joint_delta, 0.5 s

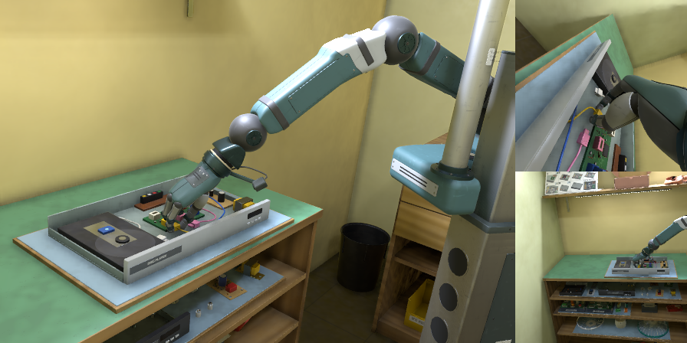R joints -93 58 72 8 -32, 27 735 32, 31 18 -93, -47 88 1, 4, tips 16 33 124, 16 60 125, 6 44 69. Torso joints 618. Base. Camera -882 891 490, 89 -31 -33, -29 -95 10

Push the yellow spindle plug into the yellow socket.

R504506491504501496t499504499i501497499m500500500 B500500500
